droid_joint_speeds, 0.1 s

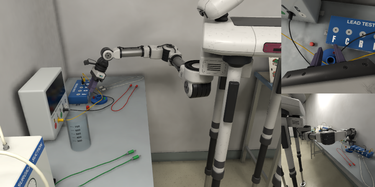R joints 67 98 -86 96 100 -63 -8, 836 -98 90, 43 28 -86, 60 -80 4, 34. Torso joints 570. Base. Camera 254 1060 688, 21 -87 -45, -97 -23 -2

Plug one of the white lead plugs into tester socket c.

[0.18, -0.22, 0.06, -0.52, 0.26, -0.27, -0.96, 0.69, 0.011, 0.000, 0.000, 0.00]
